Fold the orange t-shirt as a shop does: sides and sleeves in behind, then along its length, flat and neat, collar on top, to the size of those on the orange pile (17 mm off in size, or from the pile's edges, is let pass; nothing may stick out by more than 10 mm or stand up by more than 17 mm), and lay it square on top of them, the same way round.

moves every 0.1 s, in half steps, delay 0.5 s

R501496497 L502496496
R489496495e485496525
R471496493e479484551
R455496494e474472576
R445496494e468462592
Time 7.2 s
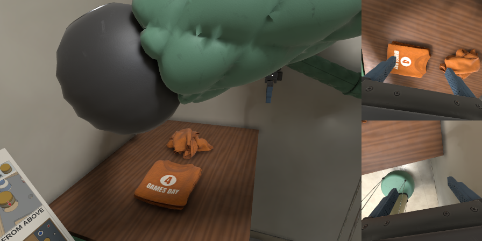C522 R600577486500600500535500594110e713567449 L469570423500600500535500594110e491511298

R501502497
R501502497
hold
R502496496500500500500
hold
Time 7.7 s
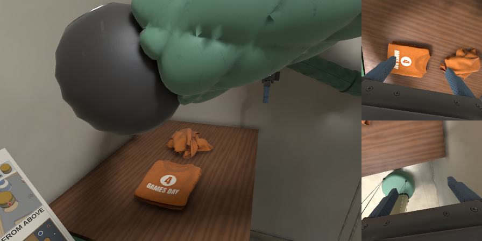C522 R597577485500600500535500594110e712565454 L469570423500600500535500594110e491511298

R502496499 B501502500
B507509500
B516519500
B523528499
B526532500
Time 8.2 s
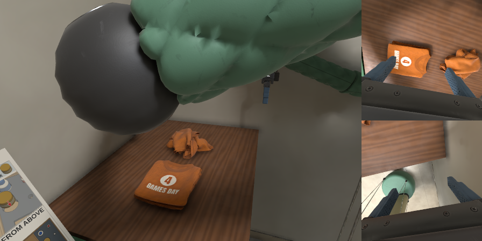C522 R597578485500600500535500594110e712565453 L469570423500600500535500594110e491511298

B526532501
B520525500
B512515500
hold
hold
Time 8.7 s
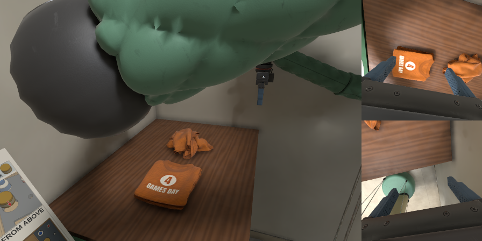C522 R587578479500600499535501594110e703566449 L460570418500600500535500594110e483511293

hold
hold
hold
hold
hold
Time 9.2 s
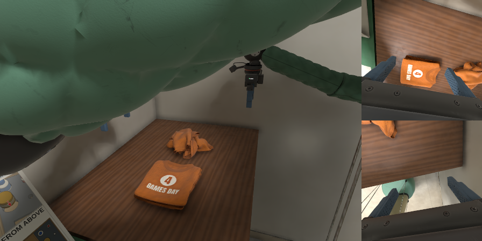C522 R576577472500600500535500594110e693565441 L449570411500600500535500594110e471511286

hold
hold
hold
R488502486501498504500e493490525 L514498493500498500500
R470504474503494508500e499478542 L526502485500496500500
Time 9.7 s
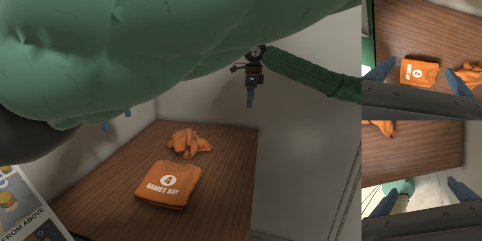C522 R576578473501600500535500594110e691565442 L448570411500600500535500594110e471511286

R463506467502492511500e499472549 L534502482500494500500
R460508462503490512500e499470549 L540502480500492500500
R460510462502490513500e497466556 L542502481500492500500
R456512460502490513500e489476544 L548500482500494500500
R455512458503490515500e477504513 L551500482500494500500
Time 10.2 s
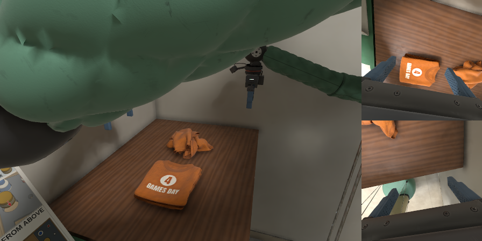C522 R575578472498600500534501594110e692564443 L451570411500600500534500594110e471511286

R452512458501490516500 L551500479500492500500
R450512455501490516500 L552504477502492499500
R447512454504488517500 L552502477502492499500
R448514453504488517500 L553502478500492500500
R451512456503490515500 L552502481500492500500
